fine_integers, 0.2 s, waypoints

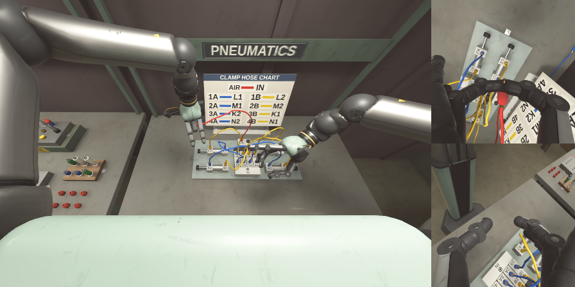R 319 -183 346, -42 71 -56, 63 67 38, 30, tips 0 -24 145, 23 102 129, 0 23 146, -23 38 147. L 525 98 325, 2 3 -100, 94 33 3, 0, tips 0 9 128, 23 -84 142, 0 -6 130, -23 -84 142. Base. Head 0 57. Camera 125 -2 818, 54 0 -84, 0 -100 0
31924,-18291,34553,-6340,-22079,-8377,3015,0,-2449,14489,2303,10227,12948,0,2336,14618,-2303,3791,14659,52550,9800,32482,-18071,-25615,-577,0,0,923,12803,2303,-8426,14230,0,-599,12978,-2303,-8437,14221,0,0,0,-3,9988

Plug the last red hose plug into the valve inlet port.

31952,-18284,34539,-6347,-22094,-8371,3024,0,-2445,14495,2303,10239,12923,0,2345,14614,-2303,3806,14661,49394,6019,33816,-17597,-26661,81,0,0,-477,11704,2303,-8234,14297,0,1701,11078,-2303,-8237,14321,-2,-4,-1,-1,9988
